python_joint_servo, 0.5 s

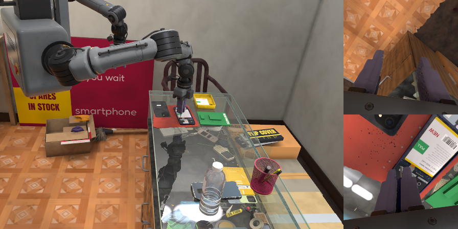R joints 113 33 -127 90 -66 19 -148, 545 -255 1019, 0 0 -100, 93 38 0, 9. L joints 122 42 -127 109 -69 18 63, 474 252 1061, 0 -1 -100, 100 0 0, 50. Torso joints 460. Base. Camera -258 -1244 1723, 52 69 -50, 82 -56 9
right.servo_j([1.975, 0.583, -2.225, 1.578, -1.143, 0.333, -2.575])
right.gripper.move(0.009)
left.servo_j([2.131, 0.725, -2.208, 1.901, -1.202, 0.312, 1.104])
left.gripper.move(0.050)
torso.move(0.460)
base.move(0.000, 0.000, 0.000)

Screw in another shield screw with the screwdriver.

right.servo_j([1.935, 0.601, -2.162, 1.566, -1.191, 0.300, -2.227])
right.gripper.move(0.000)
